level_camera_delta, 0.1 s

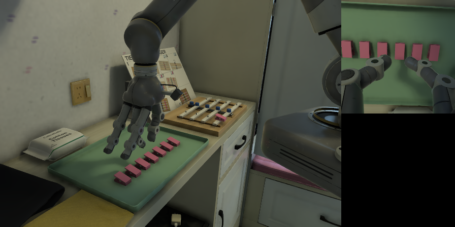R -59 319 671, 1 100 -1, -52 0 -86, 22, tips 0 -23 176, 30 125 157, 0 22 178, -30 118 163. Base. Camera 418, 1 34 94, 100 -2 0

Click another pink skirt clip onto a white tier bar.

R467502461500500501501t500500501i500500500m500500500r500505496 B500500500
